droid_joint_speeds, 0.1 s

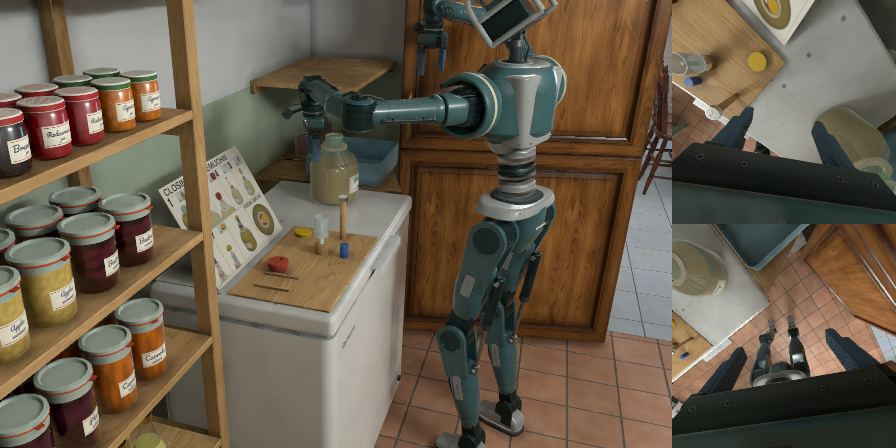R joints 124 33 -91 98 -59 103 -112, 399 -120 444, 0 0 -100, 0 -100 0, 110. L joints 91 65 -88 92 91 -94 80, 474 386 241, 0 0 -100, 81 -59 0, 82. Torso joints 501. Base. Camera -842 1729 817, 62 -68 -40, -74 -67 0

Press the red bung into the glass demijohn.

[0.00, 0.01, 0.00, 0.01, 0.00, -0.01, 0.00, 0.00, -0.06, 0.53, -0.04, 0.05, -0.03, 0.11, -0.55, 0.26, 0.004, 0.000, 0.000, 0.00]
